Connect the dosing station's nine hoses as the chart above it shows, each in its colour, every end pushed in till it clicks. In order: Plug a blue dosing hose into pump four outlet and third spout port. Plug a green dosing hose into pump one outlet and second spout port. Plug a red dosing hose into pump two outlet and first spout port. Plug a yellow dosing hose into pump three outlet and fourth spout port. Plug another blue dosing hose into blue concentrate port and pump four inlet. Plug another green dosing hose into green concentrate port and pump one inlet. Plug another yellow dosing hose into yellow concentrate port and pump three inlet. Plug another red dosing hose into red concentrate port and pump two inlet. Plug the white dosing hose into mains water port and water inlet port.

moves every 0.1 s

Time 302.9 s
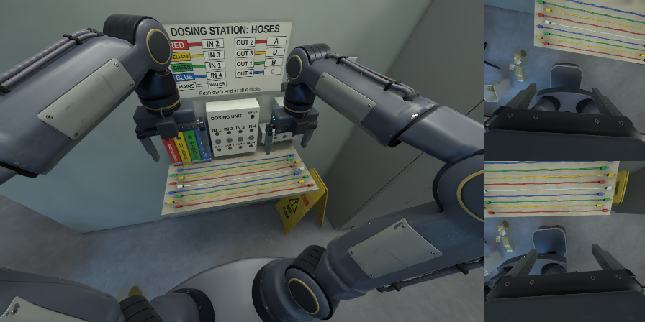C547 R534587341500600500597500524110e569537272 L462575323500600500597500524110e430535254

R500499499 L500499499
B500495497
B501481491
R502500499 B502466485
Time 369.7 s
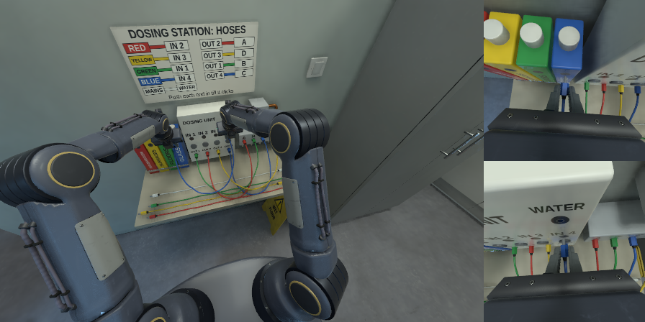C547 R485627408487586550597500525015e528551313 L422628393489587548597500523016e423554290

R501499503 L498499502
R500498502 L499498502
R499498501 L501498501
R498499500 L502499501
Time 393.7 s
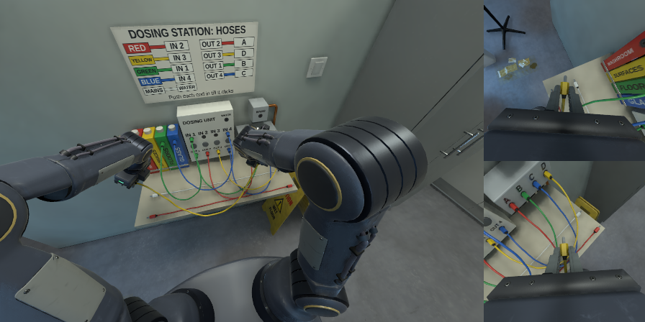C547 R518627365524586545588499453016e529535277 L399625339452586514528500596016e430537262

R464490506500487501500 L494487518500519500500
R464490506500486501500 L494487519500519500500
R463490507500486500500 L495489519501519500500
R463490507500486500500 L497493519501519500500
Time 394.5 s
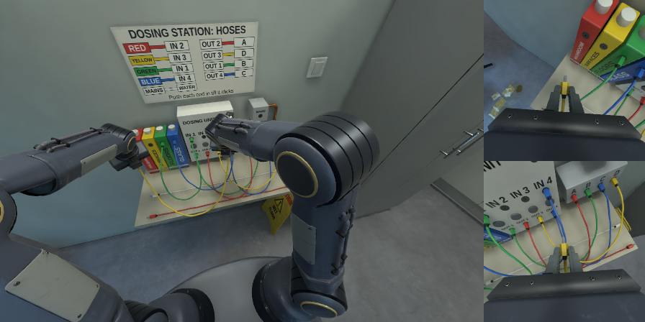C547 R487621374504586551600499493016e525537284 L397622358467587538576500565016e423539263

R476505523500486500500 L502506522501519500500
R480508527500487501500 L503506521500519500500
R481510529500487501500 L502506521500519500500
R482510530500487501500 L502506522500518500500
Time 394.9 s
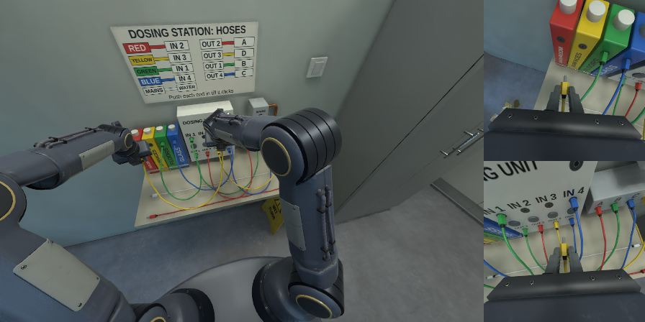C547 R478625386494586550599500513016e521542295 L397625367479587546591500542016e419542268

R484509530500489500500 L501507523500517500500
R487508527501492500500 L501506524501514500500
R490505523501495501500 L499505523501510500500
R494503519500497501500 L497503521500506500500
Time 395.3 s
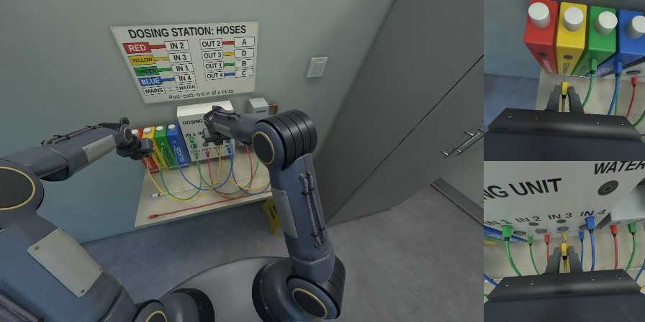C547 R472628398488586549597500523016e519549306 L397628378488586549597500524016e414548275

R497501513 L497502516
R499501508 L499501511
R500499503 L500500504
hold
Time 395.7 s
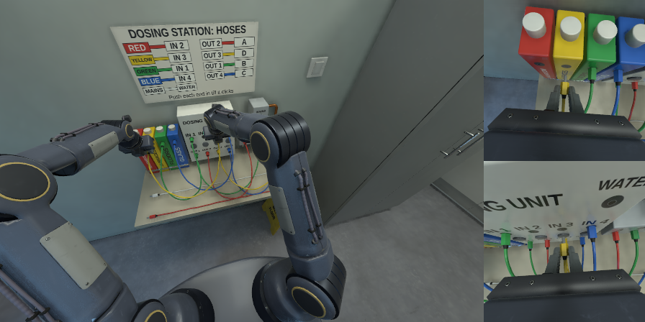C547 R472629401488586549597500524016e518551309 L396629382489586549597500523016e413551280

hold
hold
hold
hold
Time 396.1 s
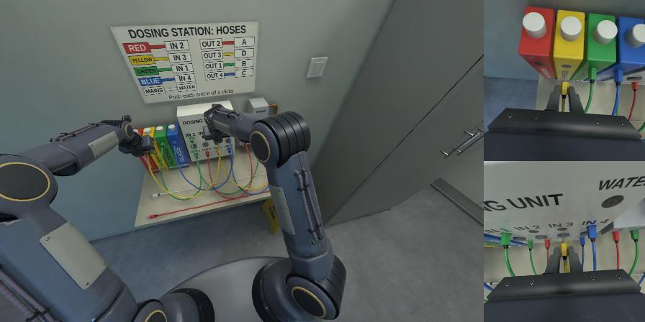C547 R472629401488586549597500524016e518551309 L396629382489586549597500523016e413551280

R500499500 L500499501
R499500502500499500500 L500499504499500500500
R498500503 L500499505
R499500503 L500499505
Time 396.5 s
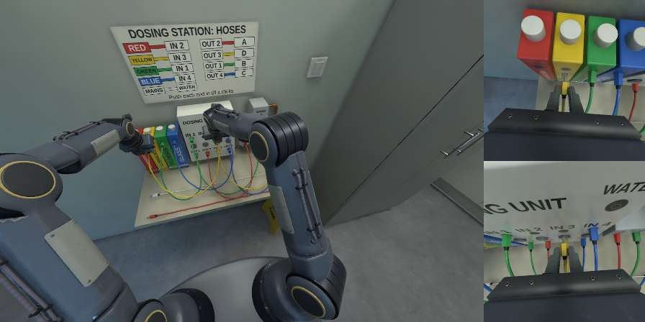C547 R471629402487586549597500525016e518552310 L396629384489587548597500523016e413552282

R500499503 L500498504
R500499504 L500499504
R500499504 L500499504
R501499504 L499499503
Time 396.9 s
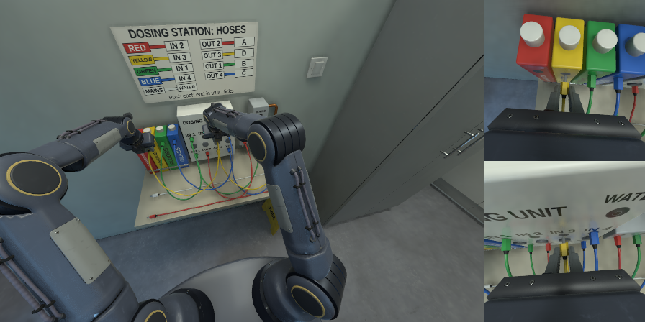C547 R470629404487586549597500525016e517554312 L395629386489587548597500523016e413553283

R501499503 L498499502
R500498502 L500498502
R499497501
R499499500 L503498501
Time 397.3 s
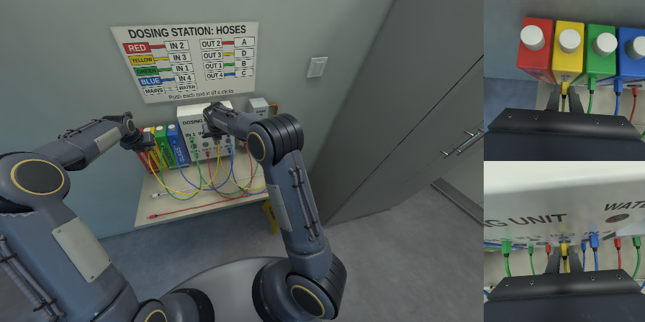C547 R470628405488587549597500525016e517554313 L395628387489587548597500523016e413554284

R499500500 L502500501
R500501500 L501501501
R500501501 L500501501
R500500503 L500500502
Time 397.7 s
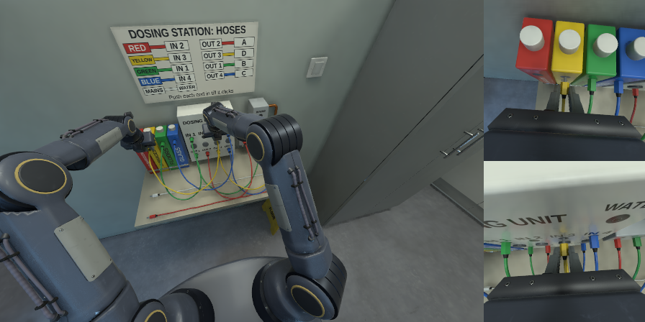C547 R470629406488586549597500525016e517555313 L395629388488587548597500523016e413555285

R500499504 L499499504
R499499505 L499499506
R498499506500500500500 L499499506
R498499506 L499499506
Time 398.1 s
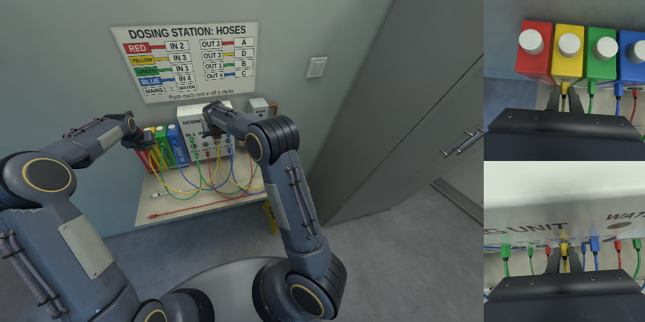C547 R470629408488587548597500525016e516557315 L394629390489587547597500523016e412556287

R498500507 L499499508
R498500509 L498499509501500501500
R498500509 L498499509
R498499507
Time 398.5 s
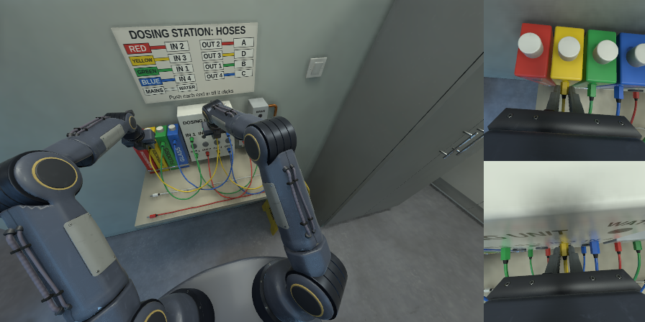C547 R469629410488587547597500525016e515558318 L394629392489588547597500523016e412558290

hold
hold
R498499506 L499499506
R499499505502499501515 L499499505502500500515
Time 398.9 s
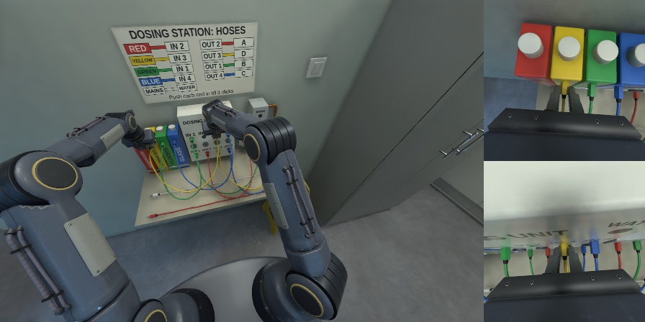C547 R469629410489587547597500524016e515559318 L394629392489588547597500523016e412558290

R499499503502499501512 L500499503502500500512
R500499501 L500499501
R501499497 L501498498
R503494492 L502493492
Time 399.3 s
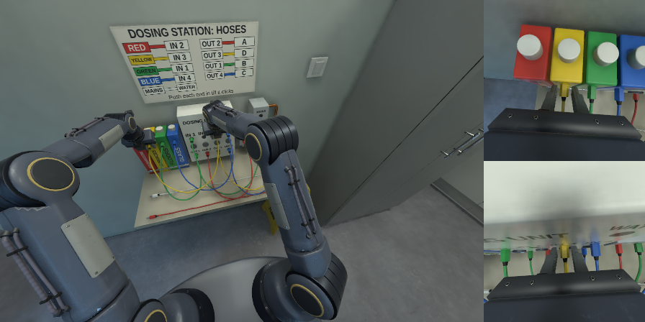C548 R469629409488587548597500525028e516557315 L394629391489587548597500523028e413557287

R504487487500502500500 L504486487500498501500
R506481483500504500500 L505482482500495500500
R511479477500506500500 L507478476500492500500
R518479474500509500497 L508478470500488500497
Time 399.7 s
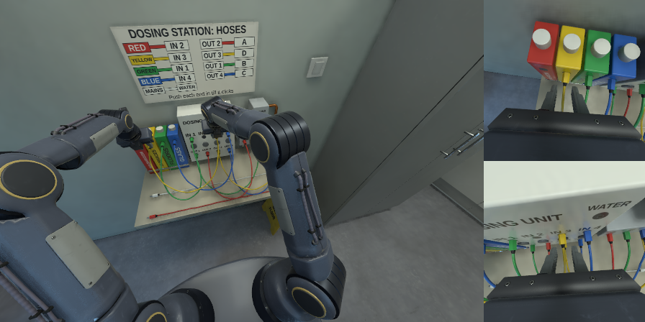C548 R473621401491587549598500518028e518551309 L396621382484587547595500532024e416550281

R529486475500512500500 L508484466500486500500
R539494478500514500500 L507492466500486500496
R547501482500515500500 L507498467500486500500
R552505484500516500495 L507502467499486500496
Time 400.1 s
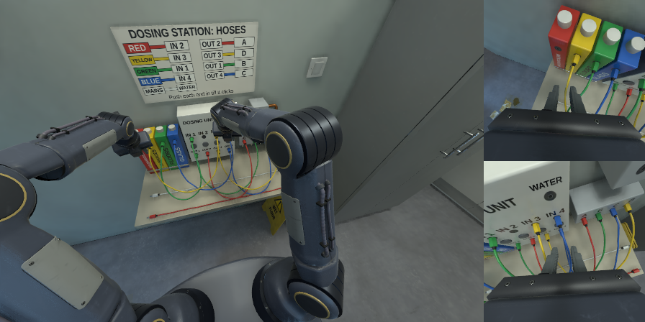C547 R487619393500586550600500500025e524543298 L399618370476587544587500549021e421543270

R555507484500516500500 L506503466499486500500
R555507484500516499497 L506503465500486500496
R555507484499516499500 L507503465500486500500
R555507484499516500497 L507504465499487500497
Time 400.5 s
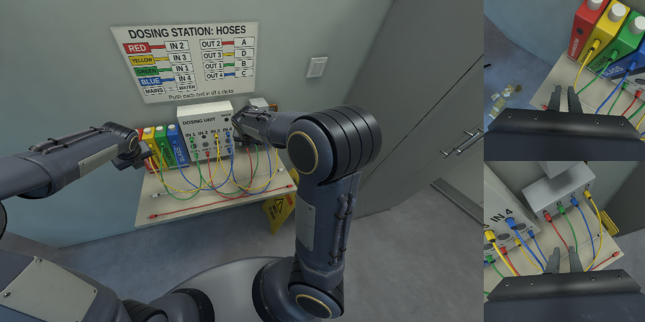C547 R510622386512586549597500476017e530539291 L401619355467587537575500566013e424538261

R555507485500516500500 L506504466499487501500
R553507485500515500497 L506504466500486501500
R554507484500515500500 L507503466500486500500
R553507483500515499500 L507504467500487500497
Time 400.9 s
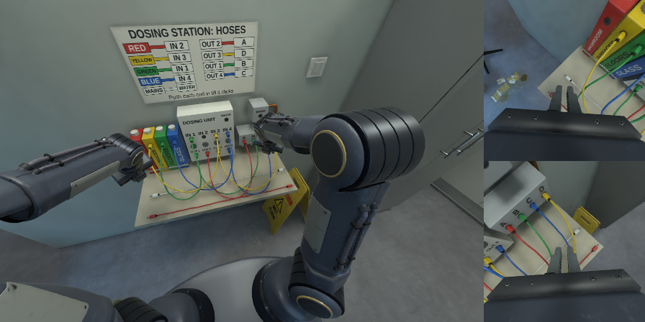C547 R537626379524587544588500452011e537536287 L404621339459587529558500581003e425536252

R554507483500516499500 L506507469500486500500
R553507484500516500497 L505511473500486500506
R552507484500515500500 L505518481500487500500
R553508484500516500494 L504524487499487500511
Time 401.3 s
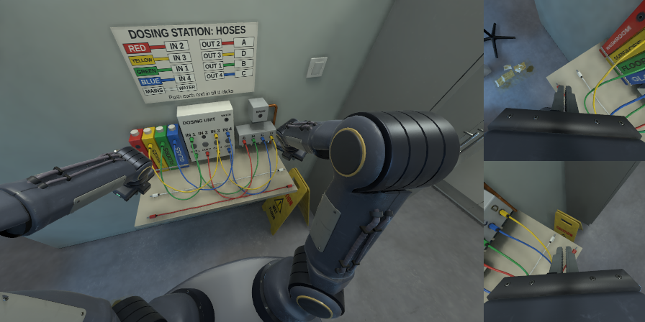C547 R560629372533587537574500433000e543535285 L406628329454586520541500591003e425536250

R549511486500516500500 L503529492499487500500e507502525
R543517488500515500500 L503533494500486500511
R530527493500515499500 L503533496501486499500
R521537498500515499500 L503533496500487499505
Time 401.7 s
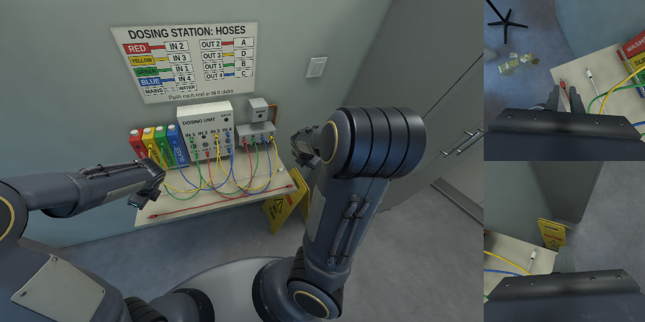C547 R576639368541586528557500417000e541537290 L407642327451587510520500598024e429537262

R512544503500515500500 L501532497500487500500
R505548504500515500500 L499530498500487500500
R500551504500515500500 L497529499500487500500
R495548503500514500500 L494528500500487500500
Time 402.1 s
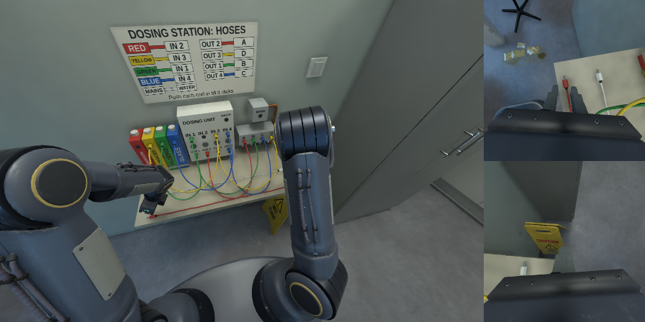C547 R578658370546586520539500408000e529549310 L406654326450587501504501600024e435542276

R486539498500512500500 L492527501501486500500
R477528495501510500524 L492526501501486500500
R471516493501506501500 L492524500500488500500
R473507493500503501500 L493520500500490500500
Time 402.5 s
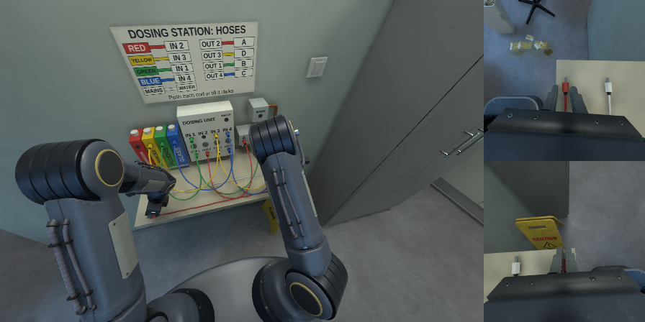C547 R568672368548587513525500403012e517559318 L403667327451587490482500598024e437550289

R481502494 L496514500500493500500
R490500496 L498508500500496500500
R496500498
hold
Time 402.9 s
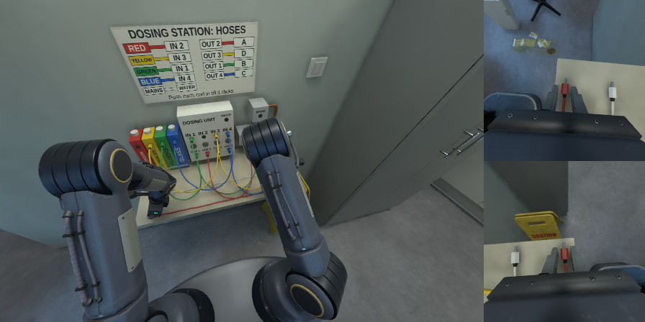C547 R564672367548587512524500403024e514559317 L402670327451587488476500597024e438553293

R500499499 L500499499
hold
hold
hold
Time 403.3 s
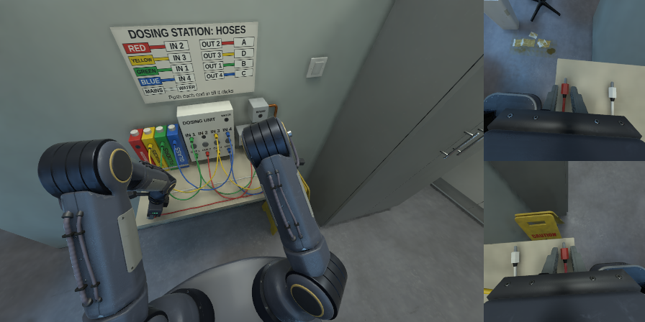C547 R564672367548587512524500403024e514559317 L402670327451587488476500597024e438553293

R498502499 L499504500
R497506499 L499509500501501500500
R497509499 L499512500501502500500
R498509498 L499513499
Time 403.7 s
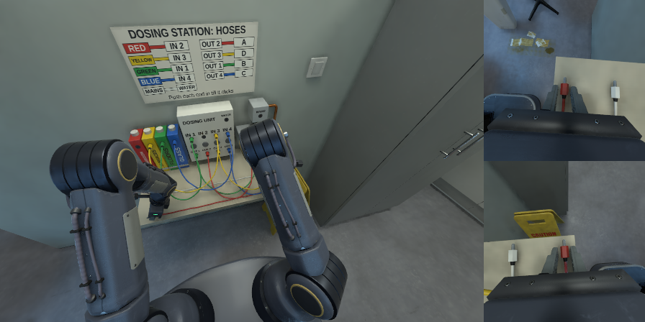C547 R563675367548587512524500403024e512561318 L401674328451587489478500598024e438555295

R498507498 L499511499500501500500
R499505499 L500507500
hold
hold
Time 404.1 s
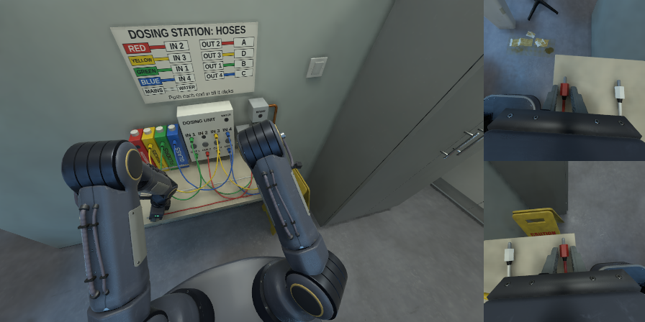C547 R562677367548587512524500403024e511563319 L401677328451586489479500598024e439557298

R500500499
R500500499500500500476 L500501499500500500476
hold
hold
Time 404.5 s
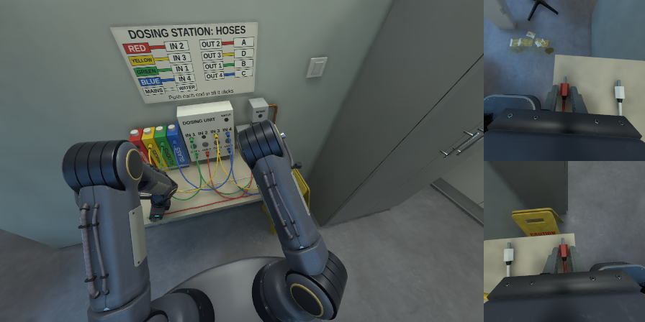C547 R562677367549587512524500403021e511563319 L401677328451586489479500598024e439557298

R500500500
hold
hold
hold
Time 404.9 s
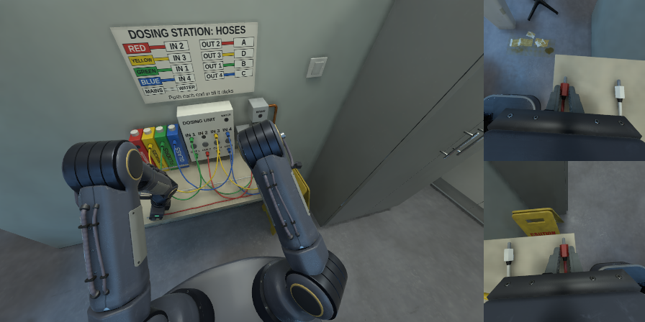C547 R562677367548587512524500403016e511563319 L401677328451586489479500598016e439557298

hold
R500497500 L500498499
R500492500500498500500 L501493499
R500482500500496499500 L502481499
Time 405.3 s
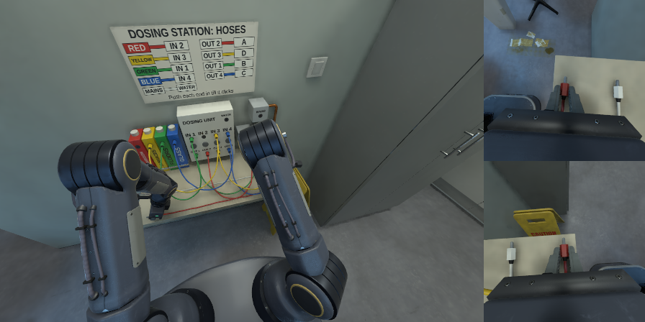C548 R562675367548587513526500403016e512562318 L401675327451586489479500598016e439556297

R499472500500493499500 L503470500
R496462502501489500500 L504461503
R494455504500485500500 L504455506
R492452501500483500500 L507452505500502501500
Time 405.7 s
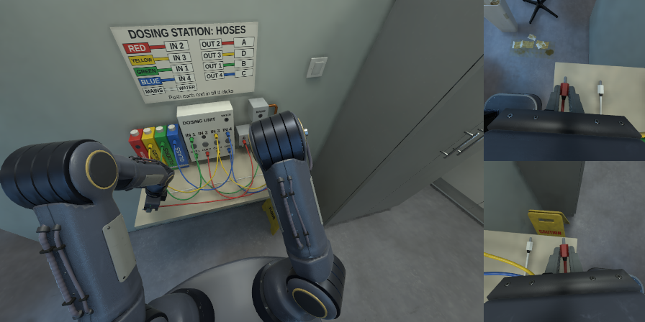C547 R560657368545587522544500410016e517550307 L403657330451587490479500598016e437548286

R489451497500482500500e529468459 L511451502e495482469
R486454491500482499500e530471456 L515453499500503500500
R481456488500482499500e530476454 L517456497499504500500
R474464488500483500500 L511464498499506500500
